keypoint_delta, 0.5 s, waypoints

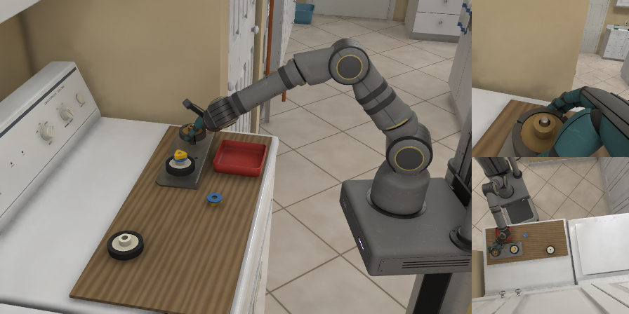R -102 726 1261, -60 77 22, 35 0 94, 68, tips 13 0 104, 20 81 105, 5 82 105. Camera 782, 1 54 84, 100 -2 0

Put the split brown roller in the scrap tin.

R520440490505500514495500486t501519500i500490501m500492500
